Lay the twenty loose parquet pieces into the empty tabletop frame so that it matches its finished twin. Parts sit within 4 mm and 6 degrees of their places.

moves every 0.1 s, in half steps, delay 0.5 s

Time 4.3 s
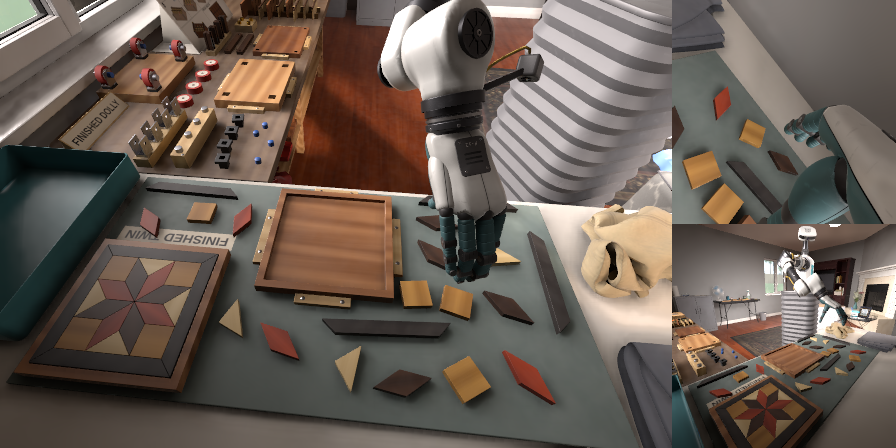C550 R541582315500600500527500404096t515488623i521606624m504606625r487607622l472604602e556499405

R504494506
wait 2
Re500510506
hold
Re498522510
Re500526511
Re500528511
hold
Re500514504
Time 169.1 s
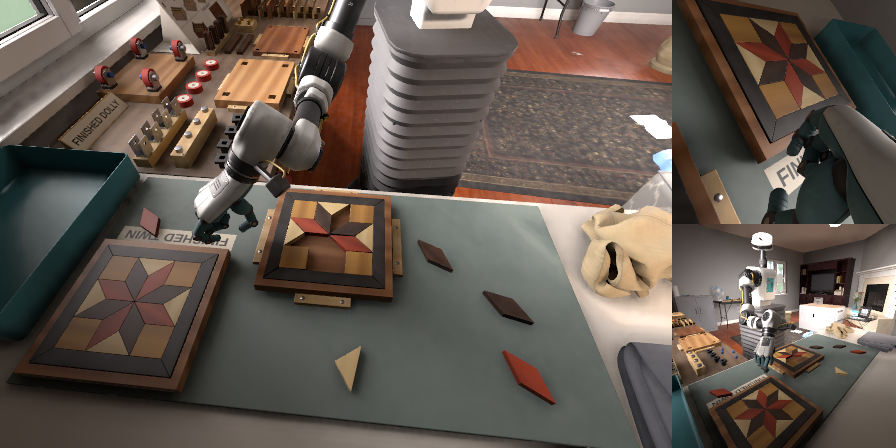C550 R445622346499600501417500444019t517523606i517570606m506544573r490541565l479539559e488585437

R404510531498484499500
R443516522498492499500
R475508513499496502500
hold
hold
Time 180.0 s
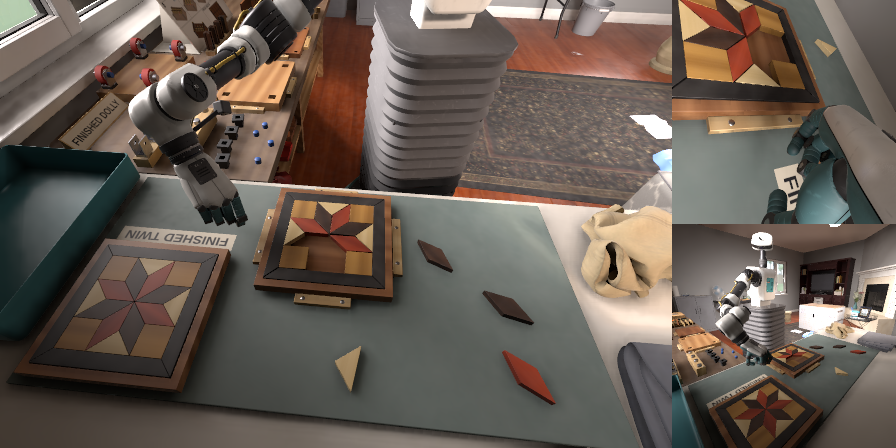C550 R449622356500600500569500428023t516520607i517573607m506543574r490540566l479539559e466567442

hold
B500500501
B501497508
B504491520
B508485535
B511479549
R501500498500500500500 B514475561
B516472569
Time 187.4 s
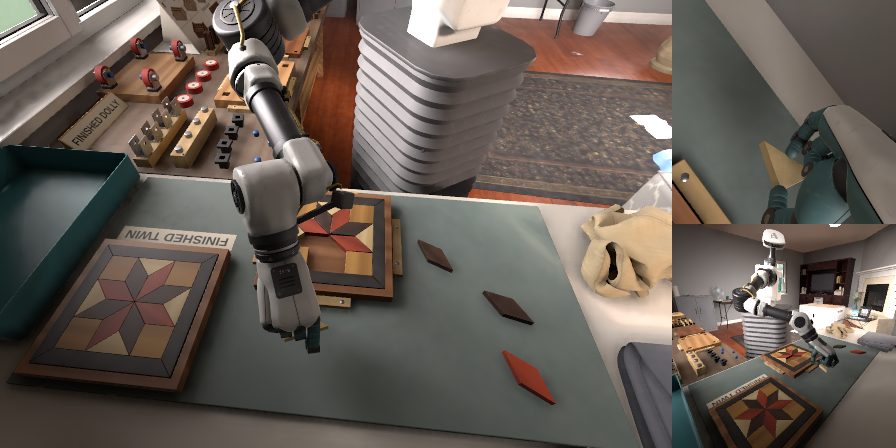C550 R489620301500600499527499404018t517524607i517569608m506545563r490543556l478542551e469552402

B527550451
B522542459
B518534467
B513526475
B508516485
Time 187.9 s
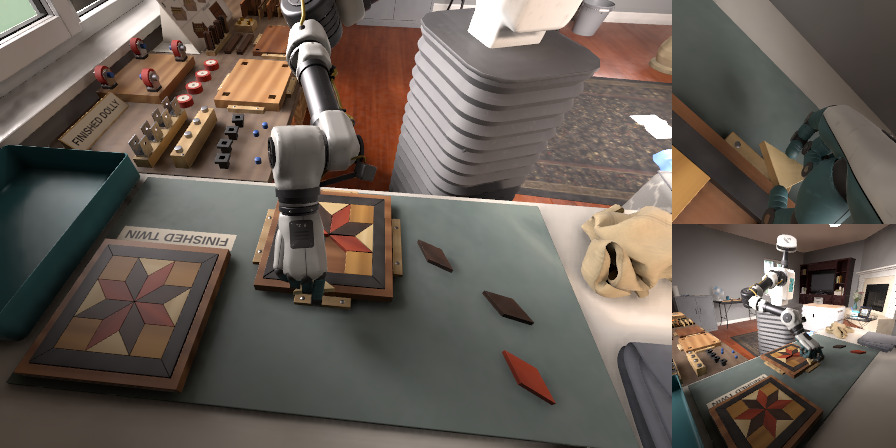C550 R493619319500600499506499400018t517524607i517569608m506545563r490543556l478542551e494553422

hold
hold
hold
hold
hold
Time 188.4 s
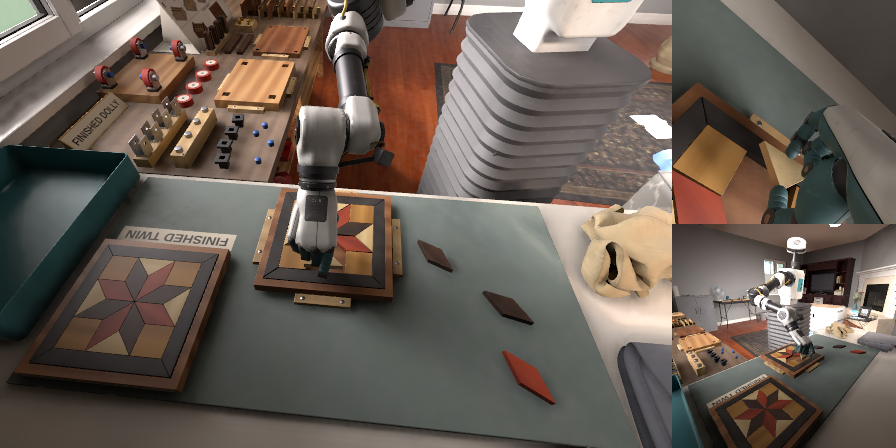C550 R497620330500600499491499400018t517524607i517569608m506545563r490543556l478542551e514553432

hold
hold
hold
R501498503
R503512503500504500500
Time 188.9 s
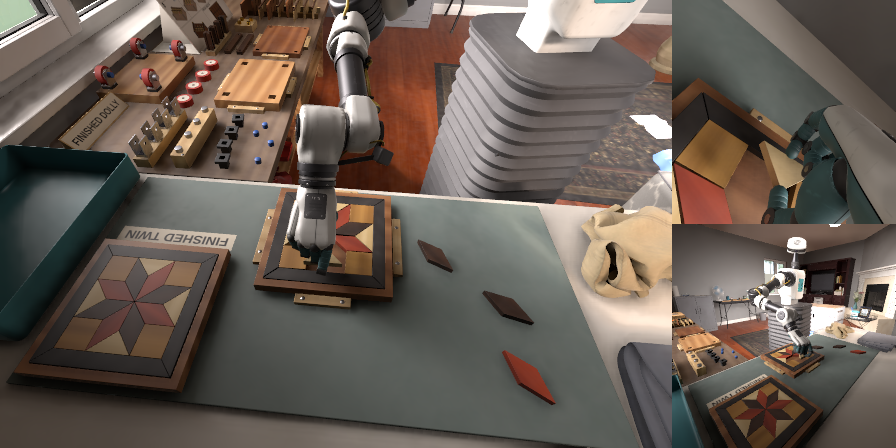C550 R497620331500600499491499400018t517524607i517569608m506545563r490543556l478542551e514553433

R505526504500506500500
R505530504
R503522503
R503510499
R501502498
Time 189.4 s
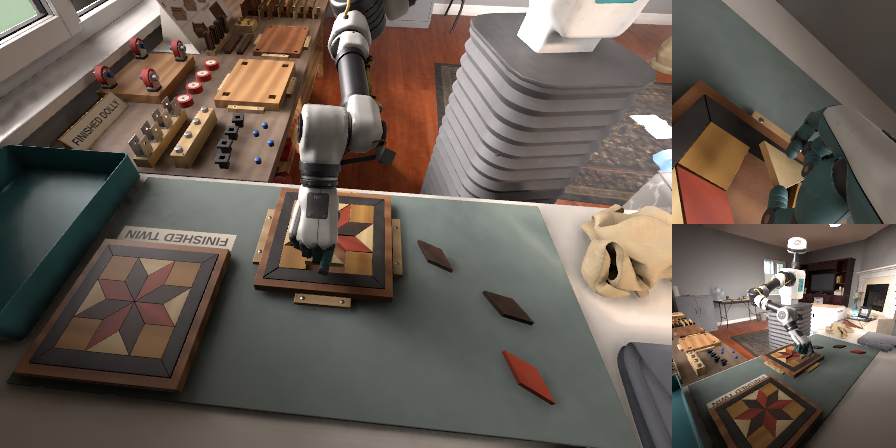C550 R497620331500600499491499400018t517524607i517569608m506545563r490543556l478542551e514553433

hold
R502496501
hold
hold
hold
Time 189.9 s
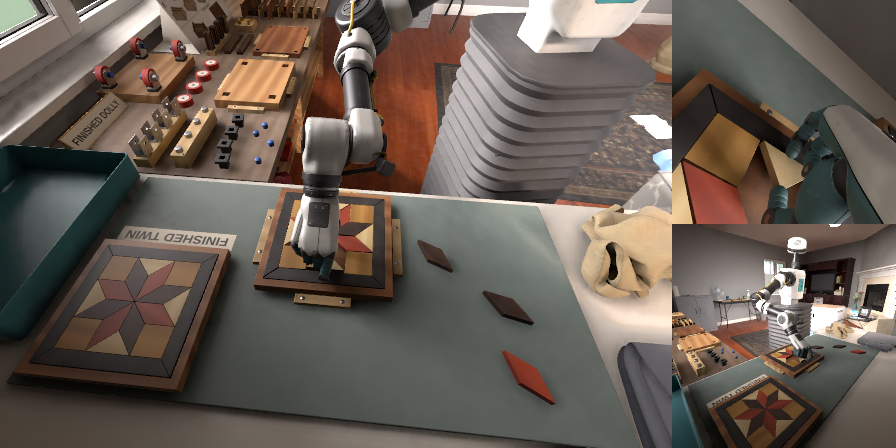C550 R497626331500600500489500401018t517524607i517569608m506545563r490543556l478542551e518560432

Rt500504499i501495498
Rt500499500i500499500
Rt500498500i500502500
Rt500496500i500504500
Rt500498500m500500501r500499501l500500501
Rm500499505r500498504l500499504
R501490503m500498507r500499503l501497504
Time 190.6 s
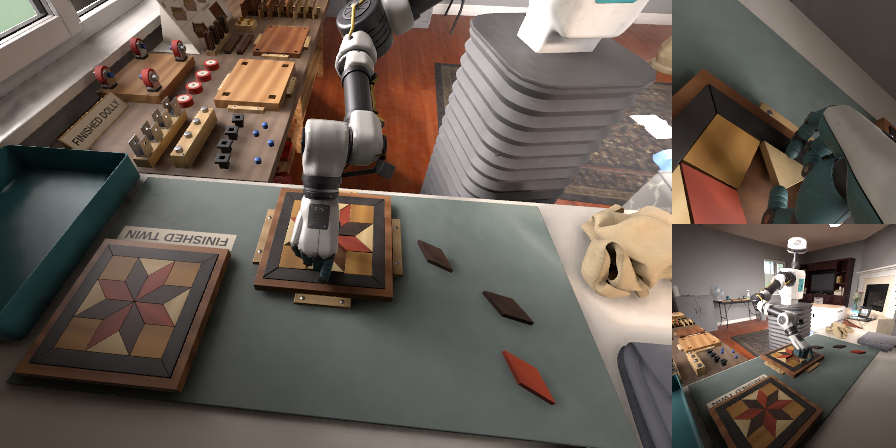C550 R497626330500600500489500401018t517524607i517569608m506545563r490543556l478542551e518561432

R501482503m500499507r500498506l501499504
R513476499500502500500m500500506r500499504
R533474494500504500500m500501504r500500504l500500502
R569478486500506500500r500500503l500500502
R605488477500508500500m500500502
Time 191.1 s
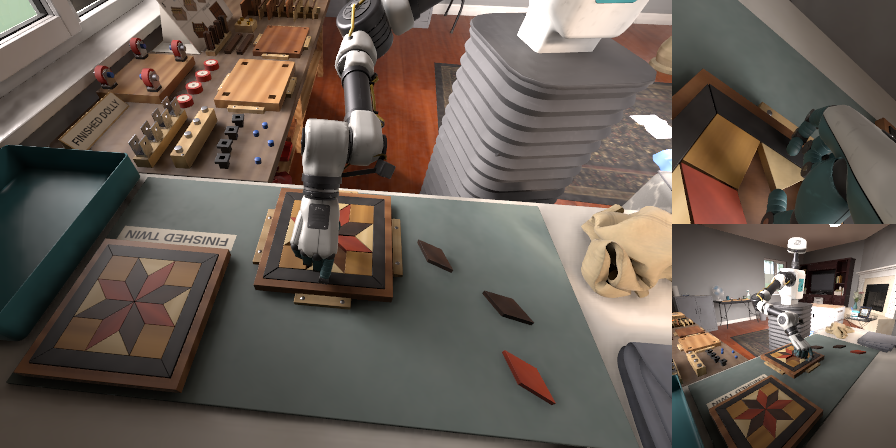C550 R497626331500600500489500401022t517521607i517572608m506544566r490542558l478541553e518561432

R634494470500510500500m500500501r500500502l500500502
R647496466500512500500r500500502
R645496465500512500500
R647496466500512500500l501500501
R644496467500510500500
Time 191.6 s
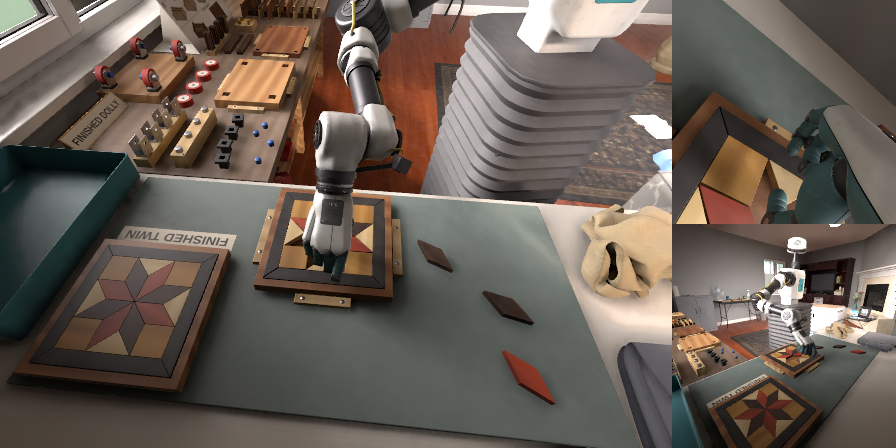C550 R508622328500600500485500401022t517521607i517573608m506544574r490541564l478540557e520564432

R644496467500512500500
R644498467500512500500l500499501
R646498468500512500500
R631506473500510500500
R606520480500508500500
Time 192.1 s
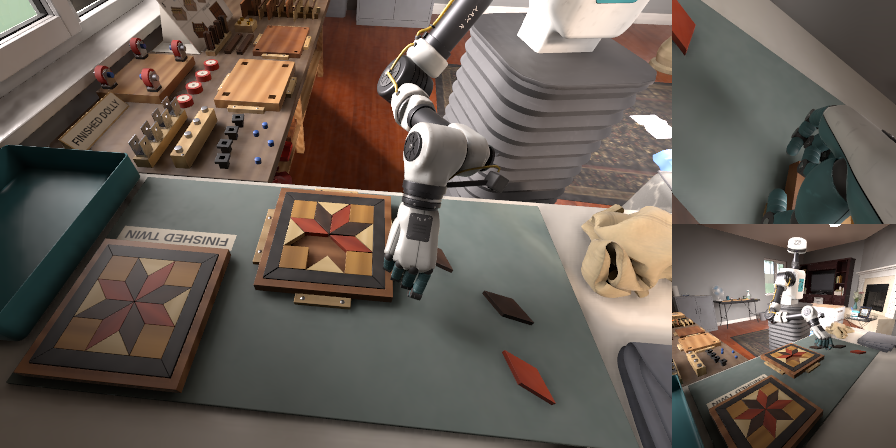C550 R542621320500600500476500403022t517521607i517573608m506544574r490541566l479540559e549592422

R566526487
R533516494500502500500
hold
R501498503
hold
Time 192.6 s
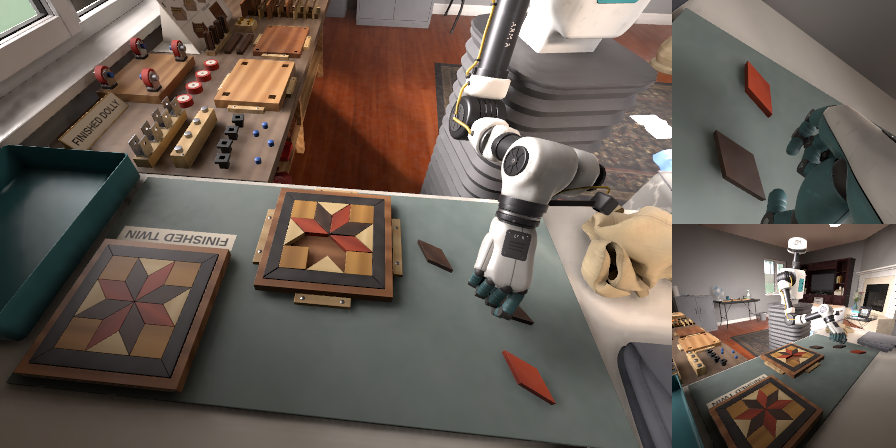C550 R571622313500600500467500405022t517521607i517573608m506544574r490541566l478539560e582600412

R501498503
R500506500
R500518500
R500524500
R500520500500502500500
R499510502
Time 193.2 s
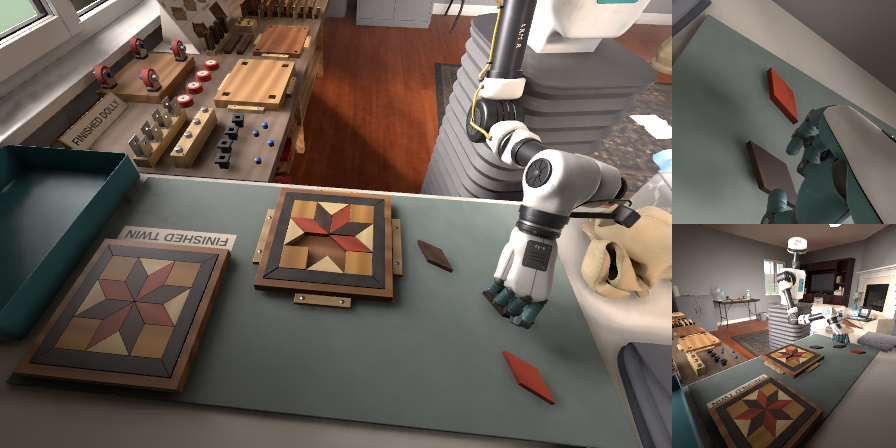C550 R577626311500600500466500406022t517521607i517573608m506544574r490541566l478539560e592600411

R501502503
hold
Rt500506500i500495500
hold
Ri500495500
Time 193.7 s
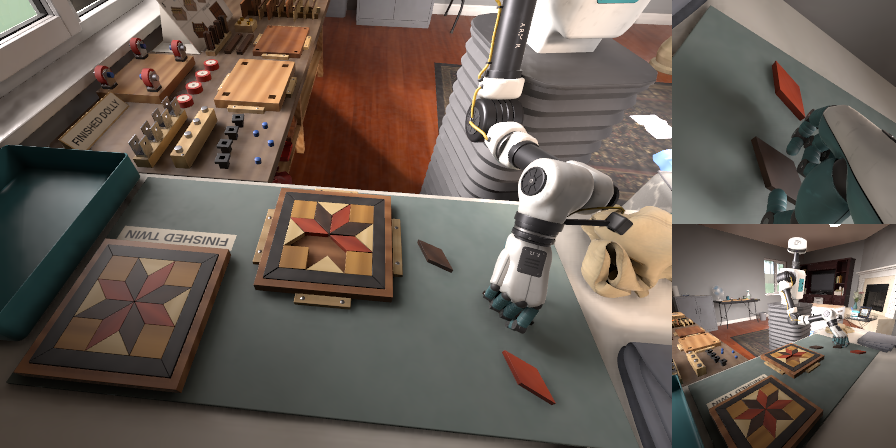C550 R577630311500600500466500406022t517521607i517573608m506544574r490541566l478539560e592600411

Rt500499499i500499499
Rt500503498i501496498m500500498r500500498l501501498
Rt500506497i501493496m500500497r500500497l501500497
Rt500507498i501493497m500500497
Rt501508498i501492498m500500497r500500497l501500497
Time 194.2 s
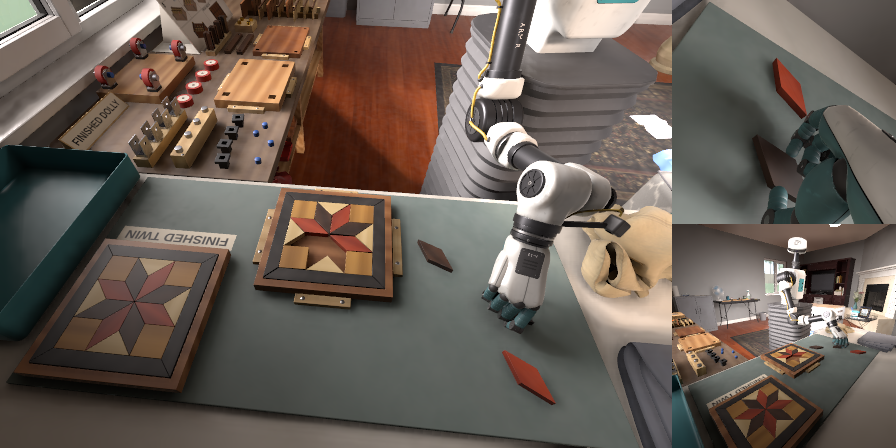C550 R577631311500600500465500406018t517524607i517570608m506544574r490541566l478539560e592600412

Rm500500497r500500497
Ri501492497m500500497r500500497l501500497
Rm500500497r500500497l500500498
hold
Rm500500497r500500497l500500498
R502498501
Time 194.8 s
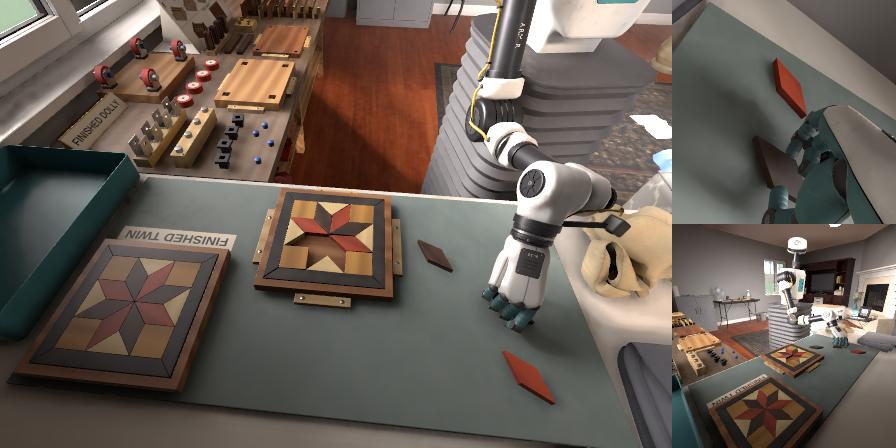C550 R577631311500600500465500406018t517524607i517569607m506544571r490541563l479539557e592600411

R500498500m500500497r500501498l500501498
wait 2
R502482501m500501499r499501499l500501499
R498462504
R482442507500504500500
R458436517500508500500r500501499l500501500
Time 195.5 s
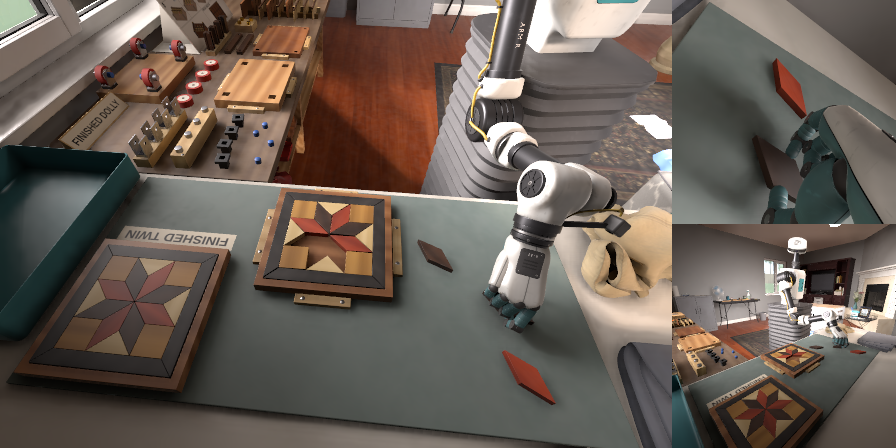C550 R577630311500600500465500406018t517524607i517569608m506544564r491541557l479540552e592600411

R420454529500516500500
R390478540500522500500
R370494547500526500500
R368496546500526500500
R367496548500526500500
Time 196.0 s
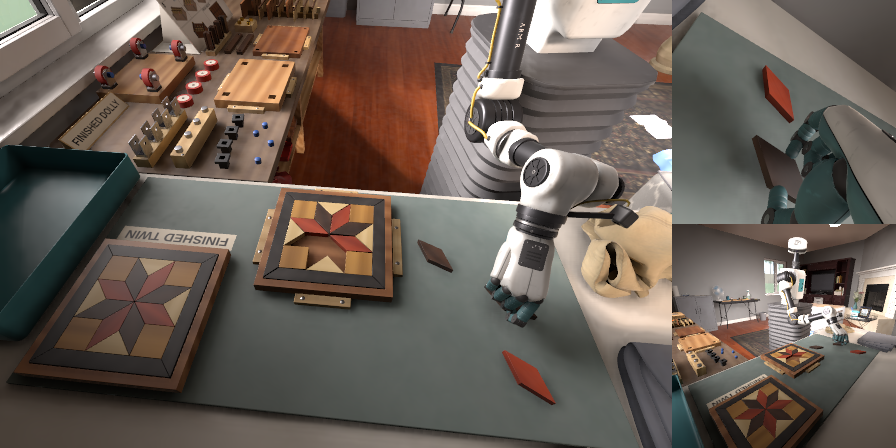C550 R573622312500600500463500407018t517524607i517569608m506545563r490542556l478541551e589600410

R367496548502526501500
R367496548501526503500
R370494547499526502500
R369496549499526502500
R372496546500526500500
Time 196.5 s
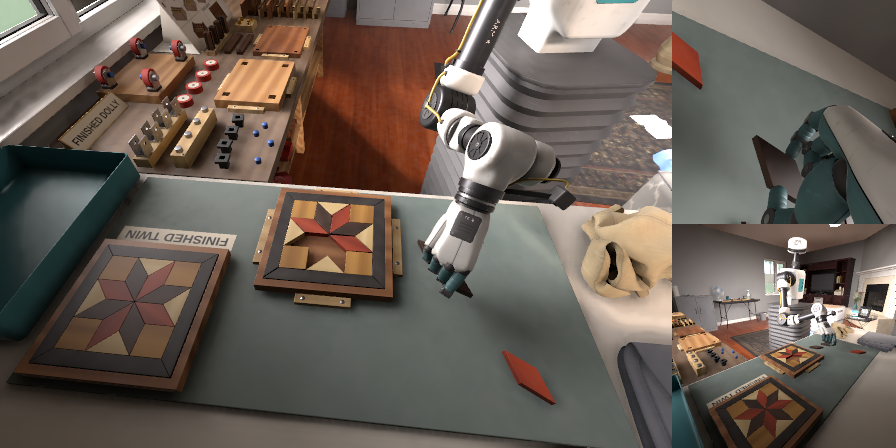C550 R547620321501600500448500415018t517524607i517569608m506545563r490542556l478542551e567598417

R392508539500522500500
R420514529500516500500
R458514517499510502500
hold
R499498502
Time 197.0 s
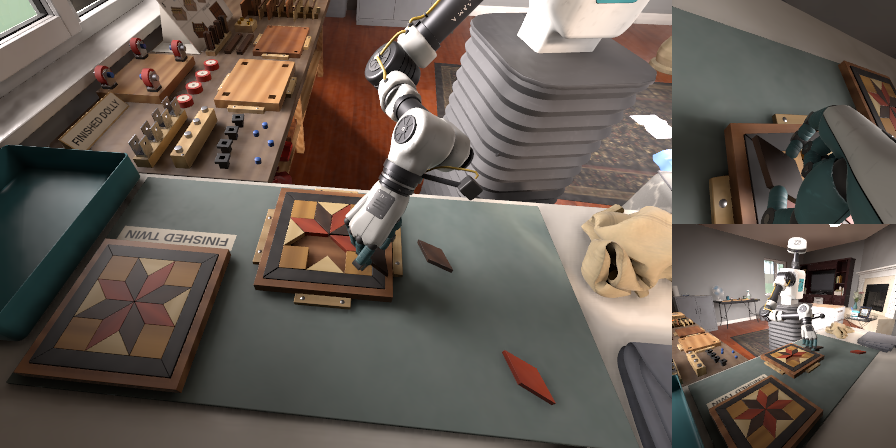C550 R516620332500600500431500428018t517524607i517569608m506545563r490542556l478542551e535582430

hold
hold
R502502501
R502506501
R502510501
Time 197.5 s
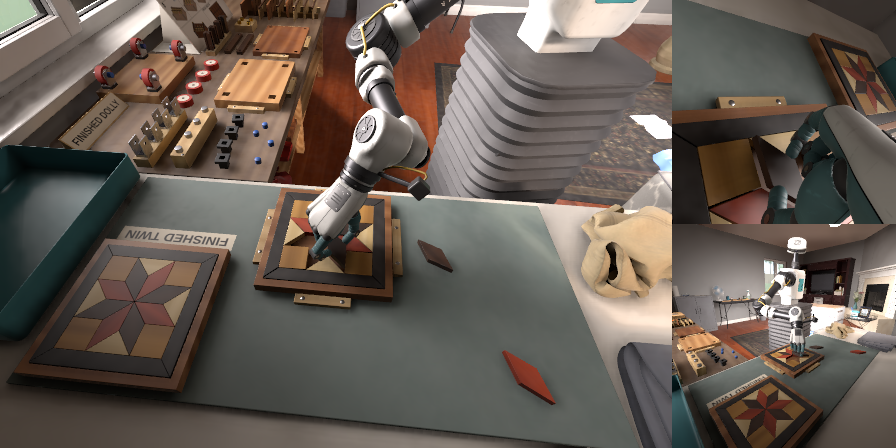C550 R502623337500600500424500435018t517524607i517569608m506545563r490542556l478542551e524570435

R502512501500502500500
R503508499500504500500
R505502498500504500500
R503498497500504500500
R503498499
hold
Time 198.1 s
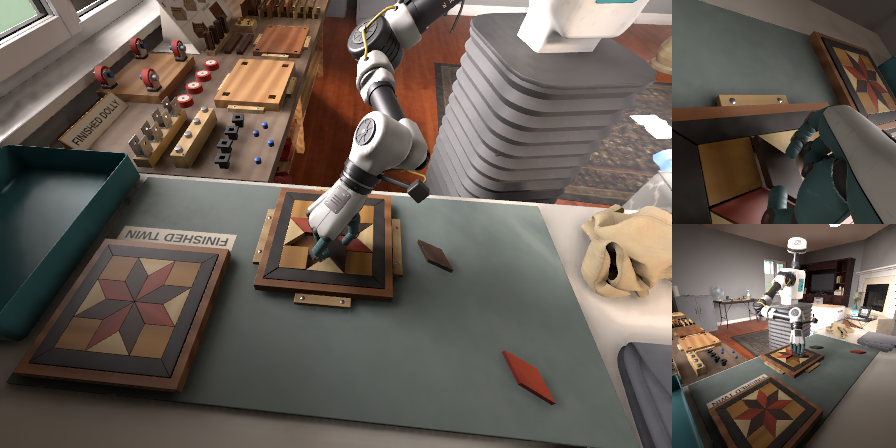C550 R502624337500600500424500435018t517524607i517569608m506545563r490542556l478542551e525572435

hold
Rt500506498i501494498
Rt500502499i500498499
Rt500499500i500501500
Rt500496500i500503500
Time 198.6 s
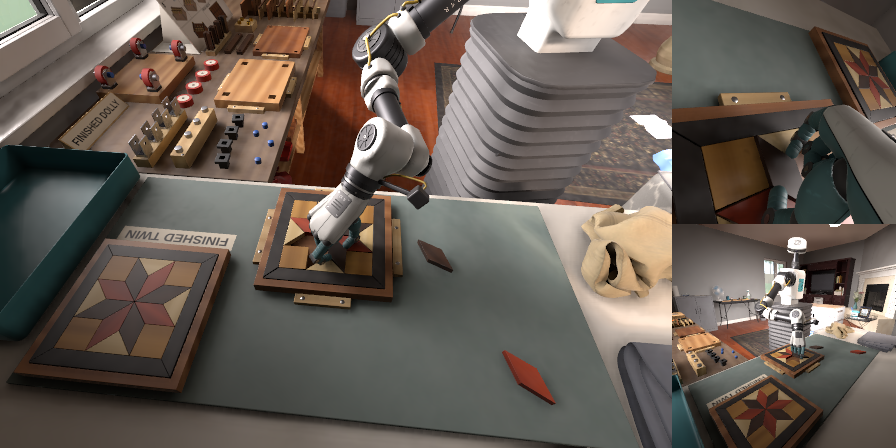C550 R502626337500600500422500437018t517524607i517569608m506545563r490542556l478542551e527575434

Ri500503500
Rt500498500
R502494501
R502488501i500501500
R504480500i499502500m500500502r500499501l500499501
R517474490500498500500i499501500m500499506r500497503
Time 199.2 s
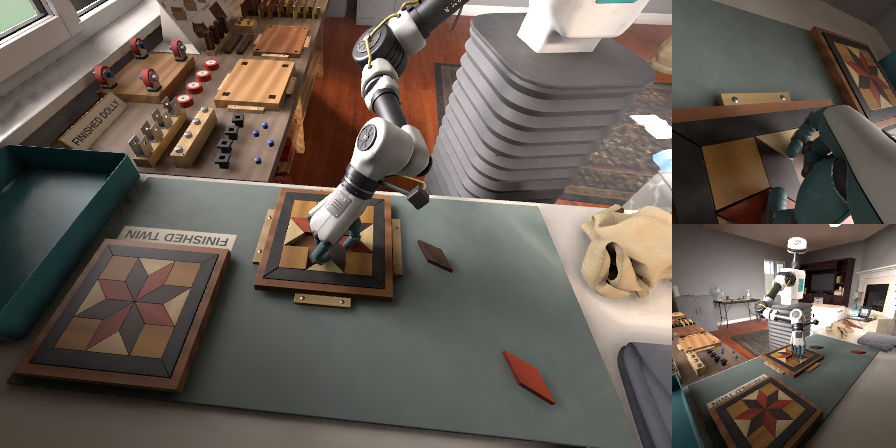C550 R502626337500600500422500437021t517521607i517570607m506545563r490542556l478542551e527575434

R536474476500496500500m500500506r500498506l501498505
R568482451500492500500t499500500m500500506l501499503
R596492432500490500500m500500505r500500503l501499505
R612496419500488500500m500499505r500500502l500499504
R615496418500486500500r500500502
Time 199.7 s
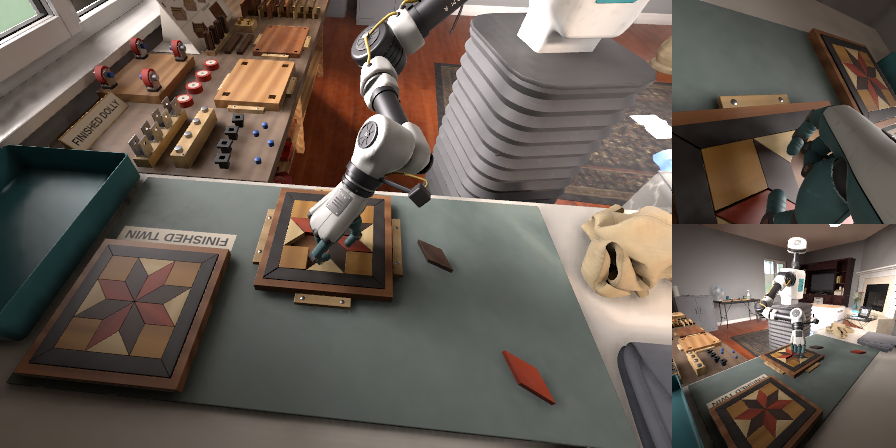C550 R503624336500600500422500437023t517520607i516573607m506544565r490541557l478541552e527574434

R614496420500486500500r500500502
R613496422500488500500r500500502l500500501
R611496421499488502500r500500502
R614496420499488502500
R613496422500488500500
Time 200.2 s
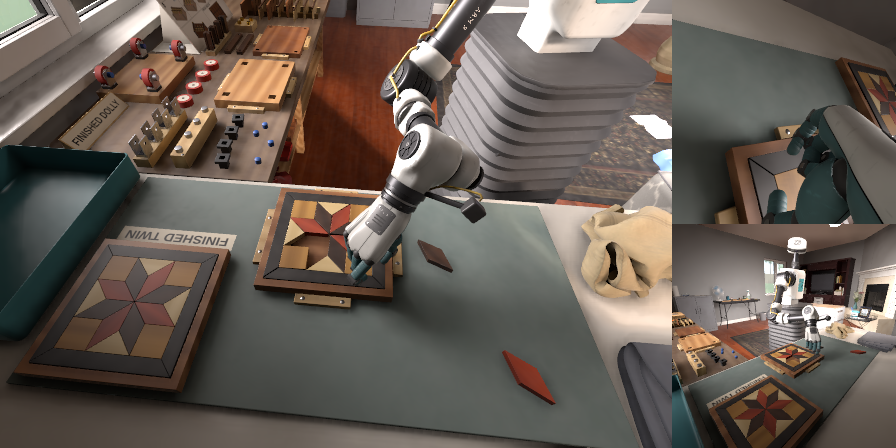C550 R524622320500600500428500431023t516520607i516573608m506543574r490540563l478539558e550590417

R613496422498488499500
R611496421498488499500
R609500422498488499500
R592512437500490500500
R570524453500492500500
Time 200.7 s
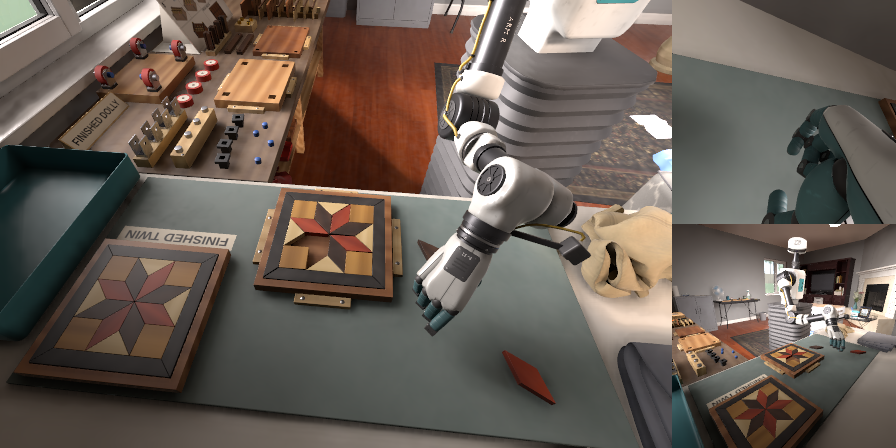C550 R547622303500600501434500425023t516520607i516573608m506543574r490540566l478539559e572593401

R539522475
R516508492
hold
hold
hold
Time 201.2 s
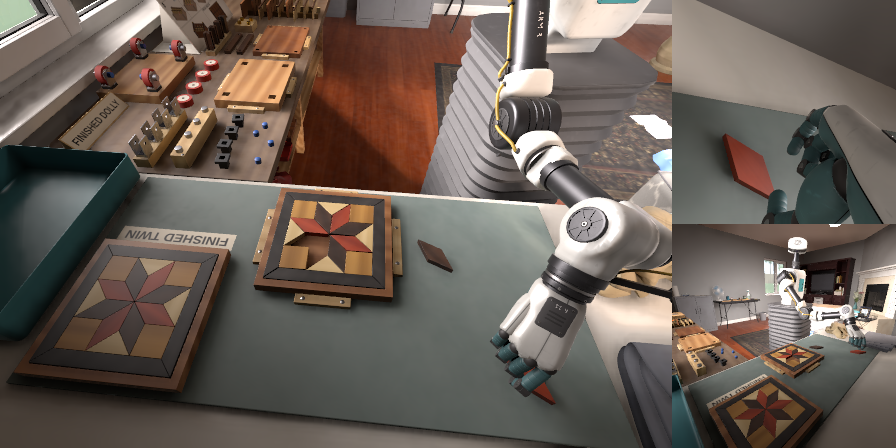C550 R573624284500600501442501419023t516520607i516573608m506543574r490540566l478539559e594584384

R500506500497500501500
R500516500
R499524502
R499518502
R501510503
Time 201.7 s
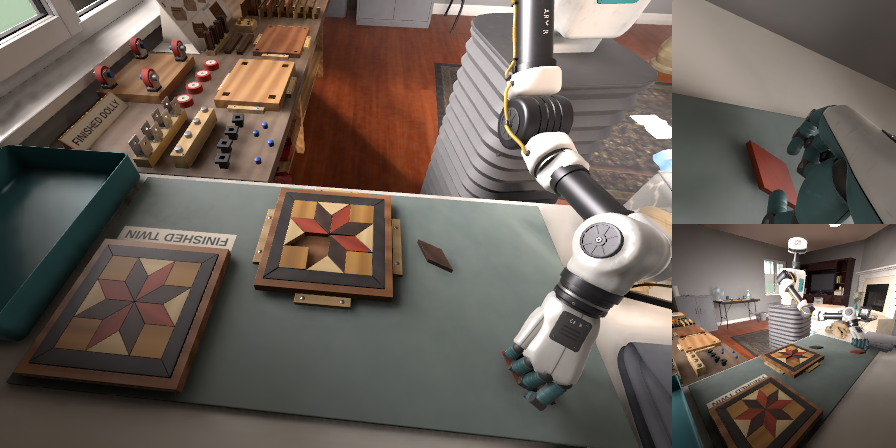C550 R575626283500600501442501418023t516520607i516573608m506543574r490540566l478539559e595583383

R501502503
hold
Rt501506499i501495500
hold
Ri501495500
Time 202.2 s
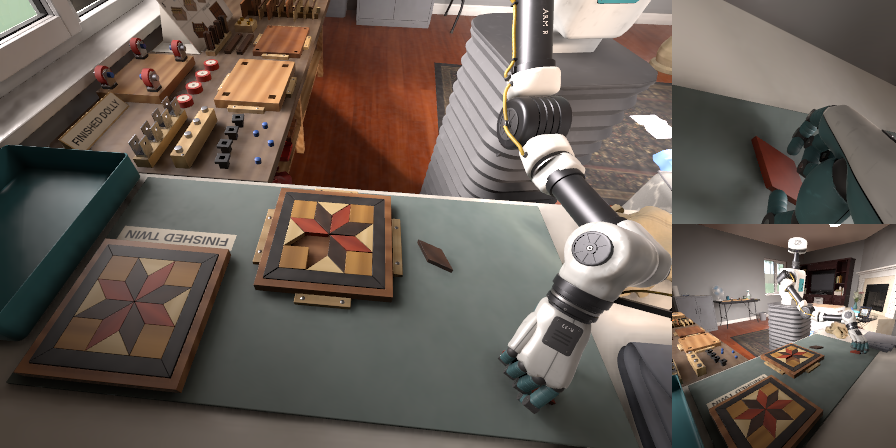C550 R574630283500600500442500418023t516520607i516573608m506543574r490540566l478539559e595584384

Rt500499500i500499500
Rt500502499i500496498m500500498r500500499l501500499
Rt500505498i501494497m500500497r500500497l501501497
Rt500507498i501493497m500500497
Rt500508498i501492498m500500497r500500497
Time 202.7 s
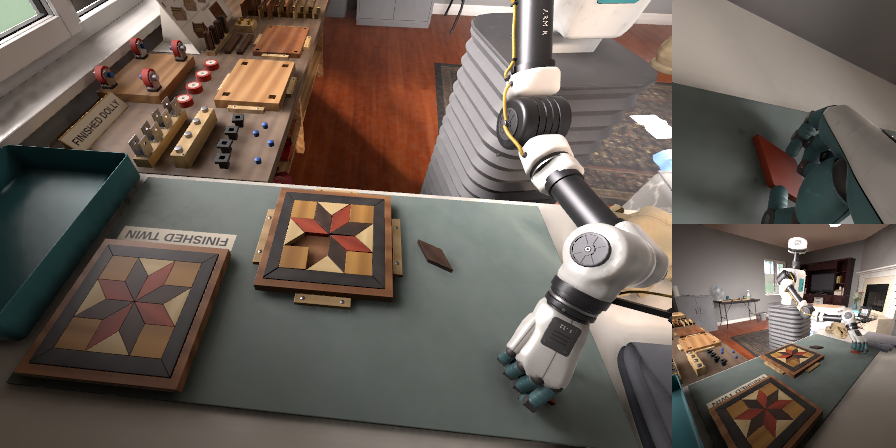C550 R574631283500600499442500418018t517524606i517570608m506543574r490540566l478539559e595584384

Rm500500497r500500497l500500498
Rm500500497l500500498
Rt501508497m500500497r500500497l500501498
Rm500500497r500501497l501501498
R502488501
R502470501m500500497r500501498l500501498
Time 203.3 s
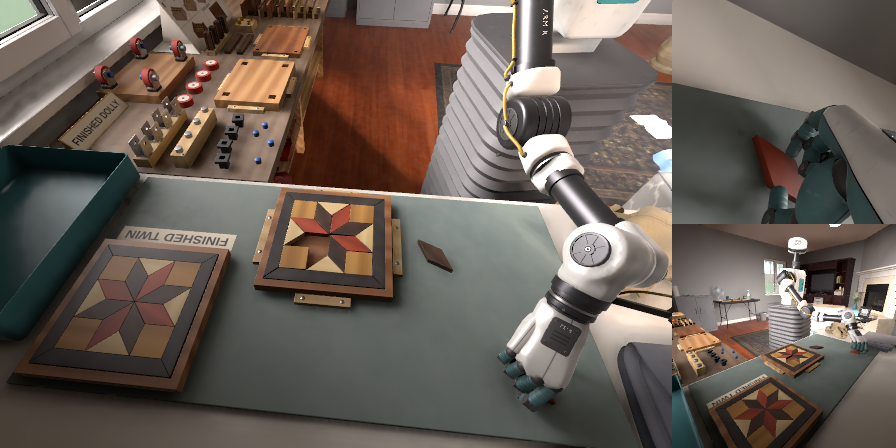C550 R574630283500600499442500418018t517524607i517569608m506543570r490540562l479540556e595584384

R492450508500504500500
R474438520500510500500
R444446541500522500500m500501498r499501499l500500499
R408468563500534500500
R386488580500542500500
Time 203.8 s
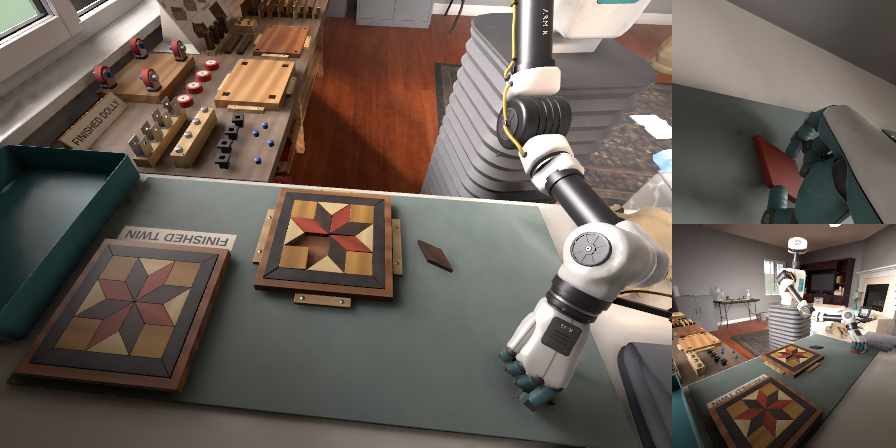C550 R574630283500600500442500418017t517524607i517569608m506543566r490541558l479541553e595584384

R377496585502546501500i502492496m500501500r500501499
R377496585502546501500
R377496585502546501500
R377498587500546500500
R375496586500546500500
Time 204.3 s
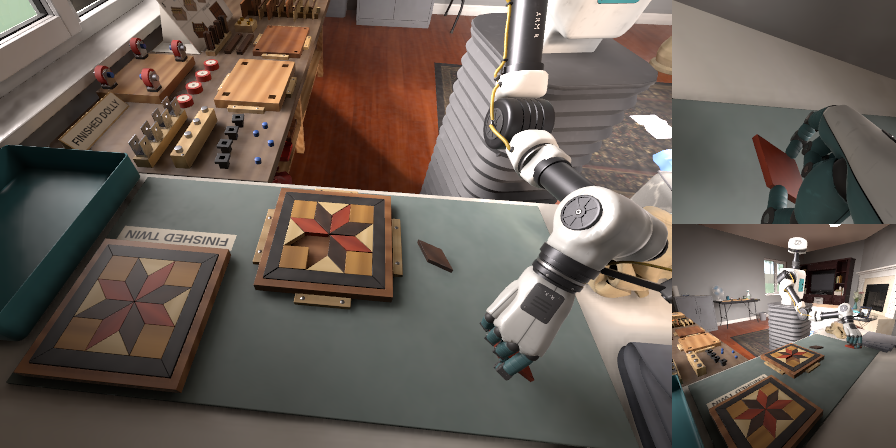C550 R559620293500600499427500431018t517524607i517569608m506544563r490542557l478541551e587588389

R377496585502546501500
R378496583502546501500
R377496585502546501500
R377496587500546500500
R389500579500542500500
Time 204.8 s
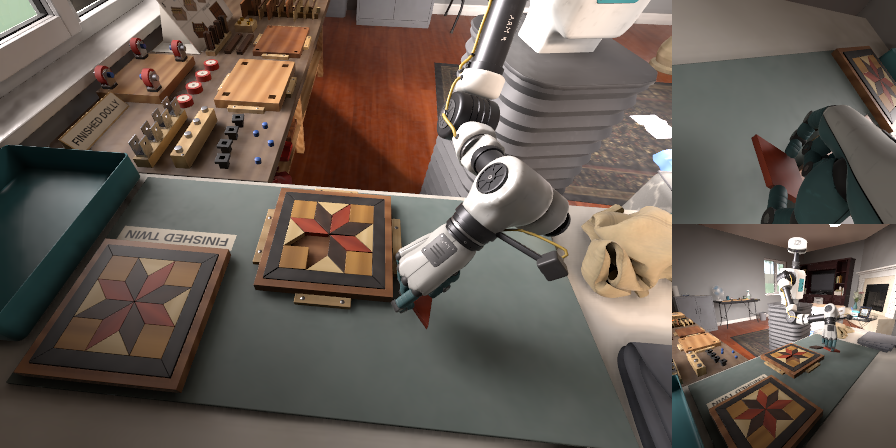C550 R533620311500600499408500460018t517524607i518569608m506545563r490542556l478541551e571592398

R413512563500534500500
R444516541502522501500
R474510520
hold
hold
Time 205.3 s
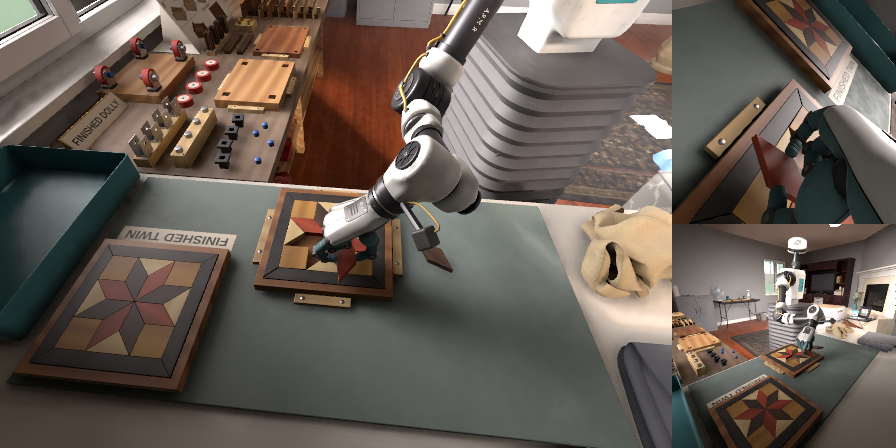C550 R501620333500600499400500499018t517524607i518569608m506545563r490542556l478541551e544585412

hold
R504500502502502501500
R504504502502504501500
R504510502502504501500
R501510503
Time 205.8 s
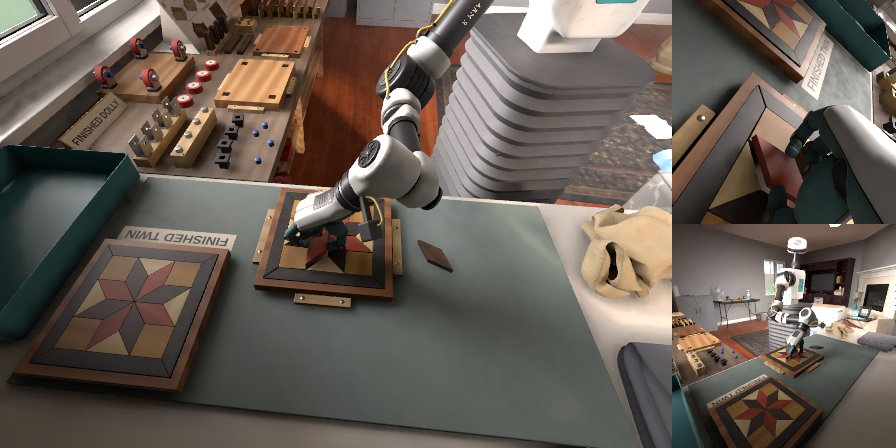C550 R493623338500600500400500509018t517524607i518569608m506545563r490542556l478541551e540583415

R502508501
R501502498500502500500
hold
hold
hold
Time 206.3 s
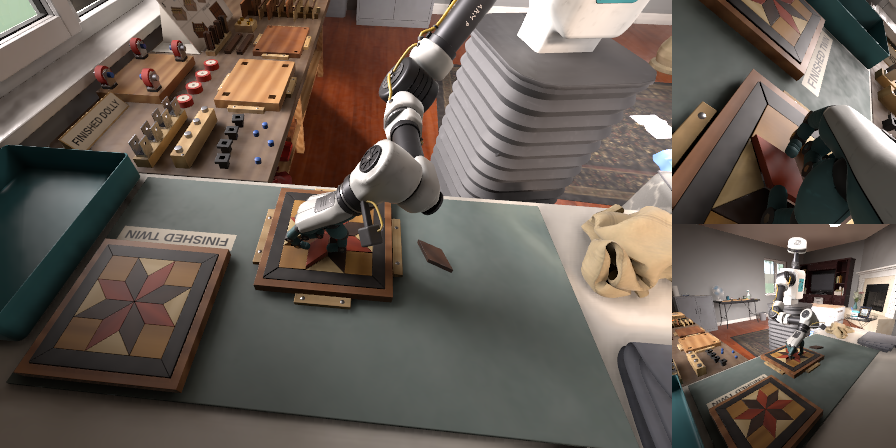C550 R494625338500600501401500511018t517524607i518569608m506545563r490542556l478541551e541583413

Rt500506498i500494498
Rt500502499i500498499
Rt500499500i500501500
Rt499496500i500503500
Rt500496501i500503500
Rt500498500i500503500m500499504r500498502l500499502
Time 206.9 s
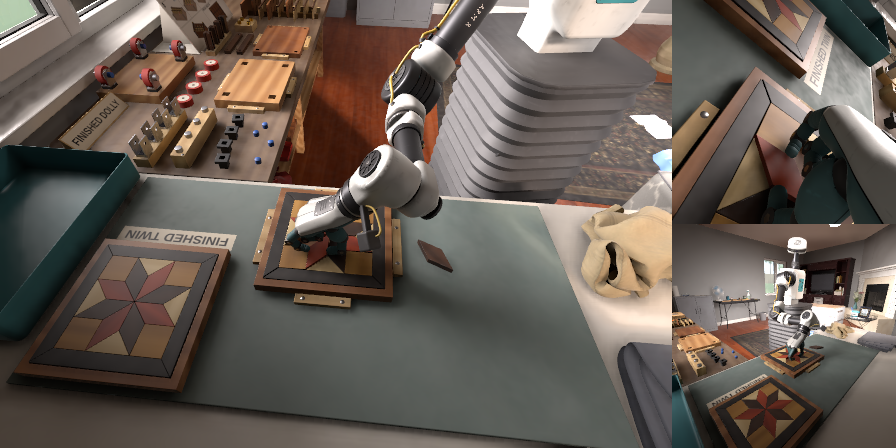C550 R493626338500600501401500512018t517524607i518569608m506545563r490542556l478541551e542584412

Ri500502500m500498507r500498506l500499503
R502488501i499501500m500498507l501497504
R506480502500498500500t499500500m500500506l501499505
R523474501499486502500m500500505r500500502
R551476502500472500500r500500502l500500503
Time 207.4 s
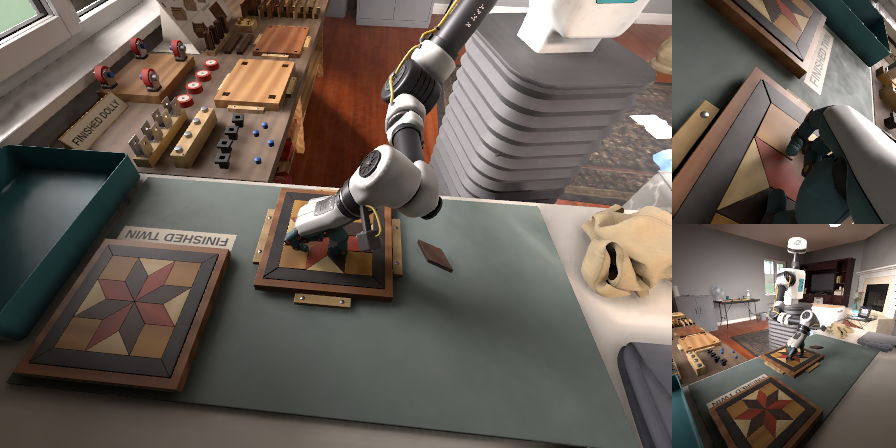C550 R493626338500600501401500512023t517520607i517572608m506545564r490542557l478541551e542584412

R594482503498446499500m500500502r500500502
R630490505498426499500r500500502l500500502
R652496505498414499500r500500502
R654498504499412497500r500500502
R655498502499410497500
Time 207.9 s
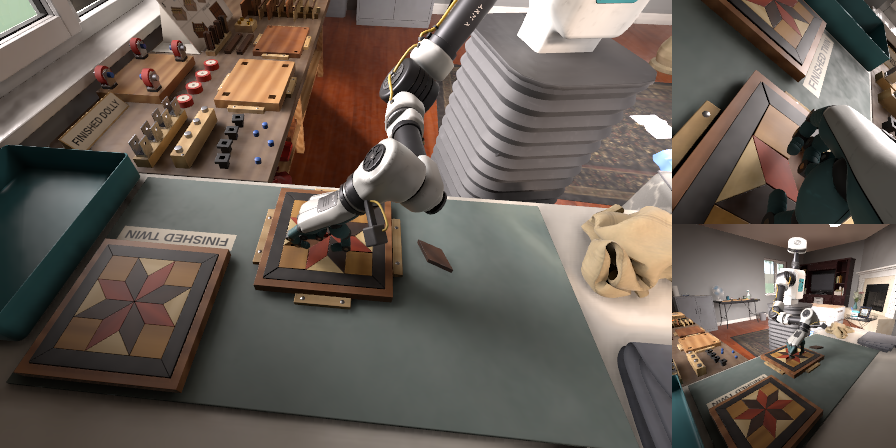C550 R497623338499600501400499504023t516521607i516573608m506543574r490540563l479539558e541584415

R651500503499412497500
R629514502498424499500
R595526501500444500500
R556524502501468498500
hold
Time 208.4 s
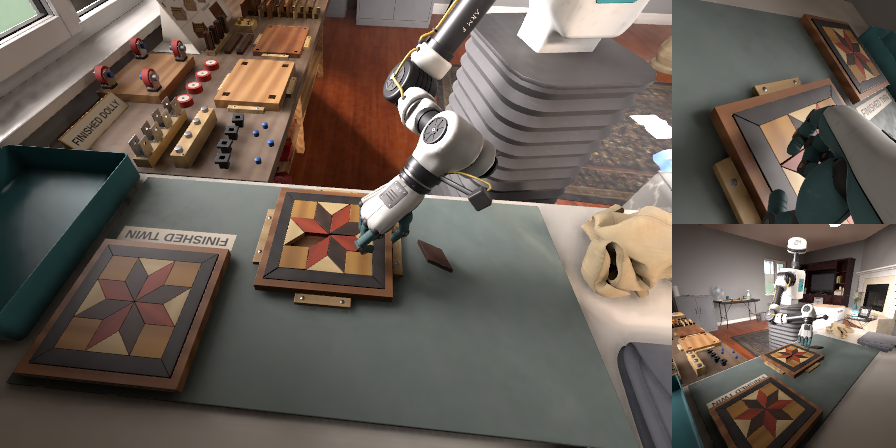C550 R527622338499600500415500448023t516520607i516573608m506543574r490540566l478539560e546591429

hold
hold
hold
R503506499
R503518497
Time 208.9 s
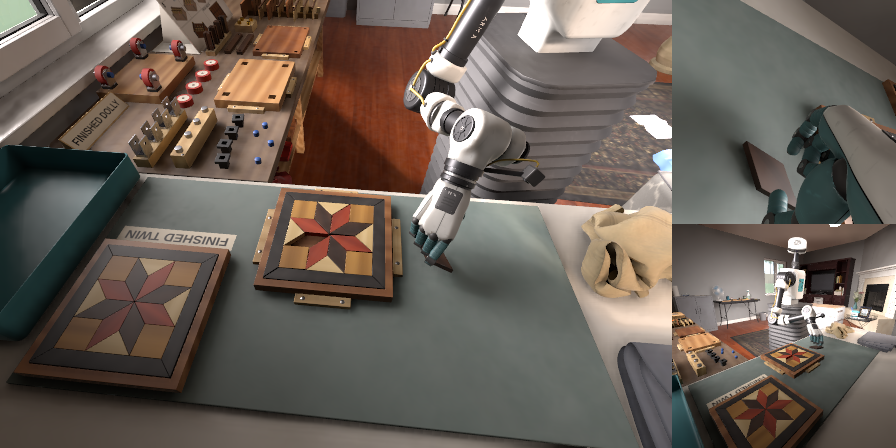C550 R550626338500600500448500414023t516520607i516573608m506543574r490540566l478539560e560599437

R503524499
R503520499
R502512501
R502504501497500501500
hold
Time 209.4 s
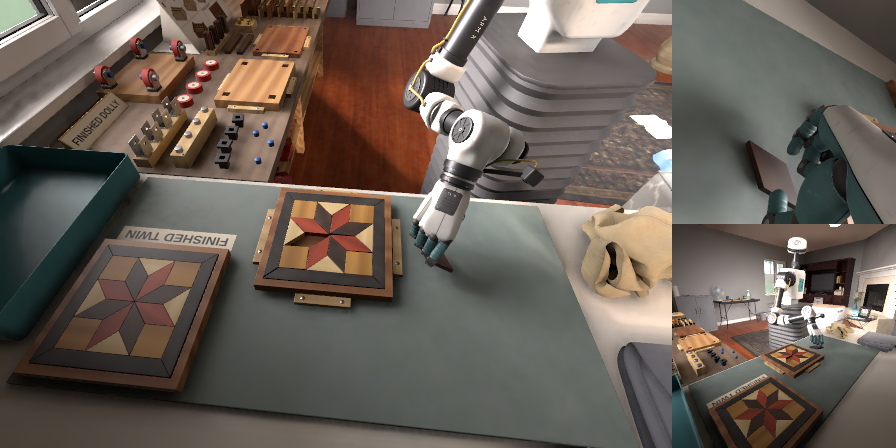C550 R550627338500600500448501414023t516520607i516573608m506543574r490540566l478539560e561599437

Rt501506500i501495500
hold
Ri501495500
Rt500499499i500499499
Rt500502498i500496498m500500498r500500498l501500499
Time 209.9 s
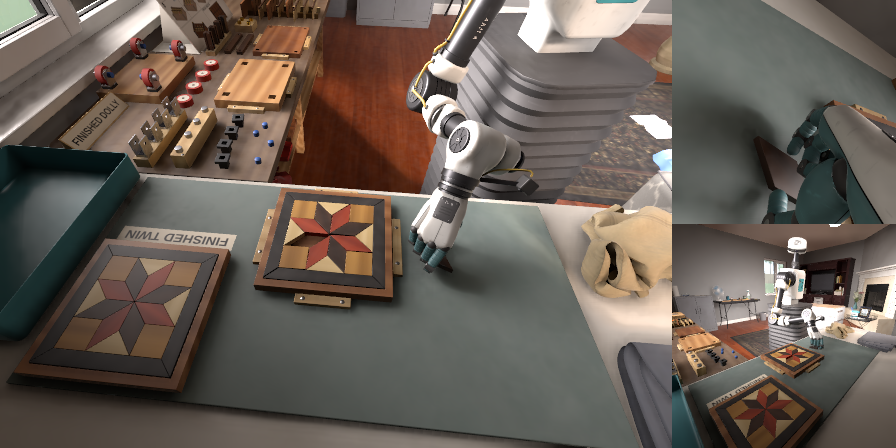C550 R550631338500600499448500414023t516520607i516573608m506543574r490540566l478539560e562600438

Rt500505497i501493497m500500497r500500497l501500497
Rt500507498m500500497
Rt500508498i501492498m500500497r500500497l501500497
Rm500500497r500500497l501500498
Rt501508498m500500497l500500498
Rm500500497r500500497l500500498
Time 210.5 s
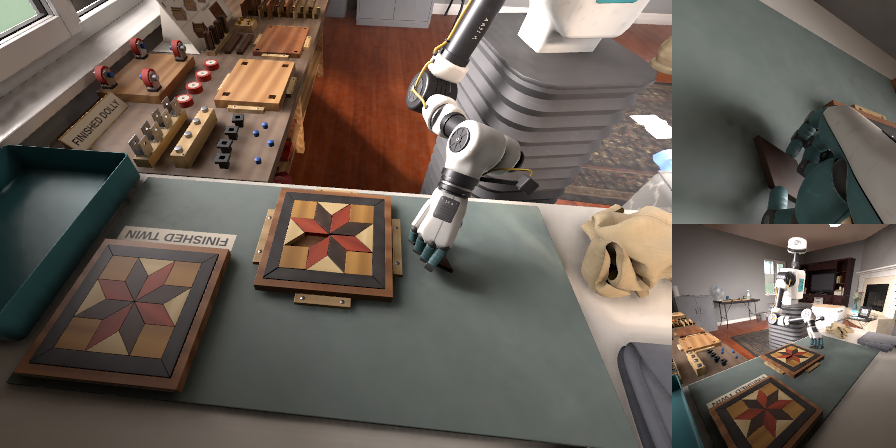C550 R550631338500600499448499414018t517524606i517569607m506543572r490540565l479539558e562600438

hold
R500488500m500500497r500501497l500501498
R500470500
R493452491500498500500m500500497r500501498l500501498
R481440477500490500500
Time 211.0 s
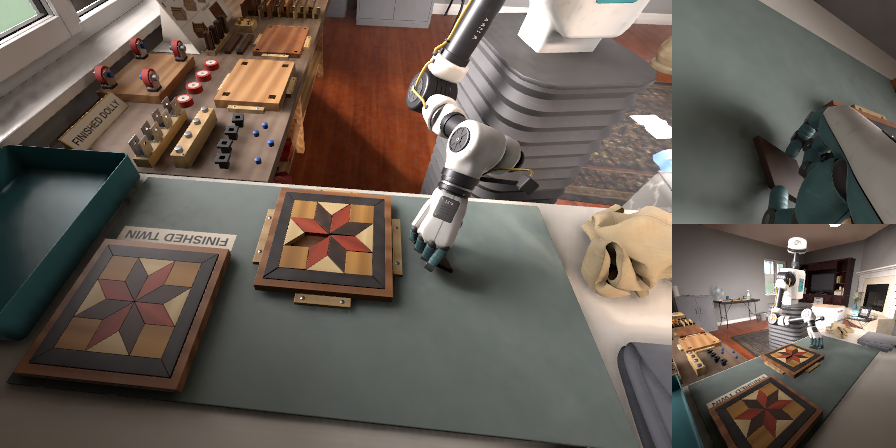C550 R550631338500600499448499414018t517524607i517569608m506544568r490540561l479539555e562600438

R455448453500476500500
R424468429502460501500t500508497m500501499r499501499l500501499
R398488418502446501500
R384494425500438500500
R385496449498438499500r500502499
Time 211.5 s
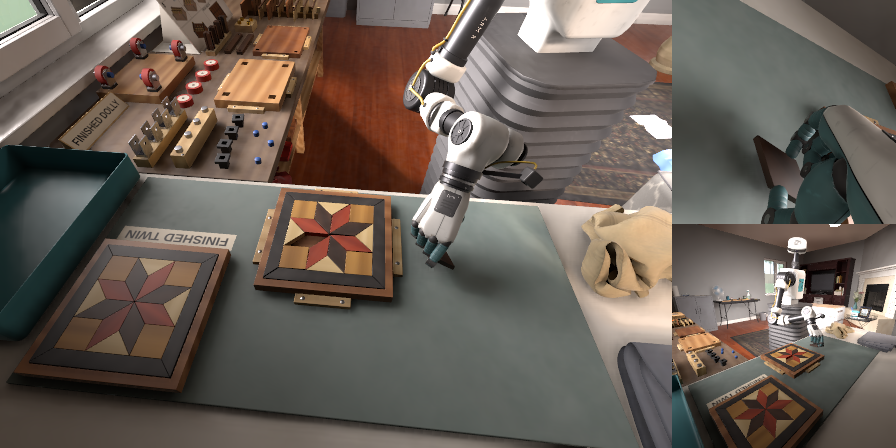C550 R549624336500600499450499413018t517524607i517569608m506544564r490541557l479541552e557598435

R392494474498442499500
R400494499498446499500
R408494518498448499500
R414494535498450499500
R417496552498450499500
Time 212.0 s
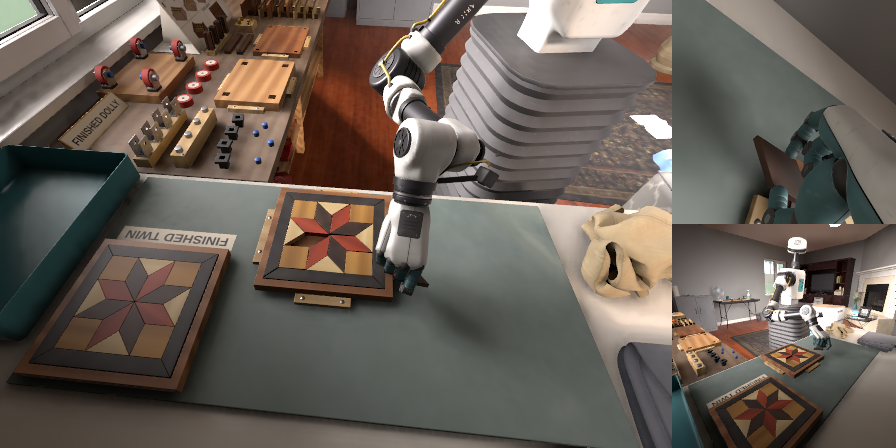C550 R529620321500600501485501401018t517524607i517569608m506545563r490542556l478542551e537584426

R420496571498450499500
R423496589498450499500
R430500594498454499500
R447512584498462499500
R468516560500474500500
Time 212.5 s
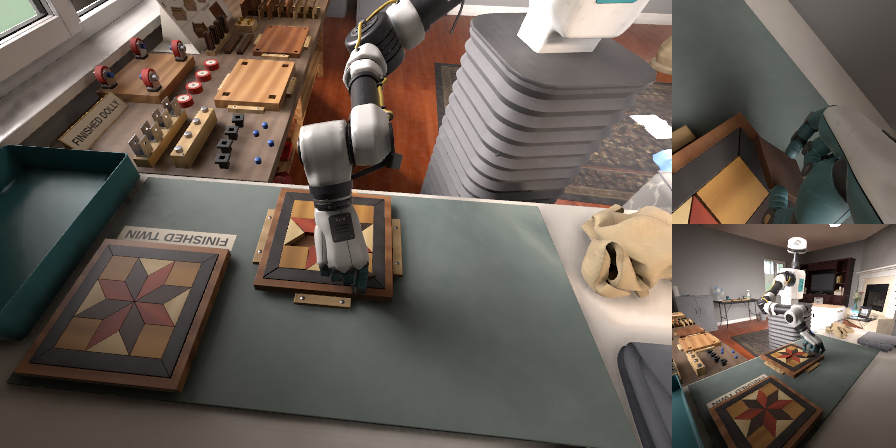C550 R505620323500600501528501404018t517524607i517569608m506545563r490543556l478542551e523566421

R489510532
hold
hold
hold
hold
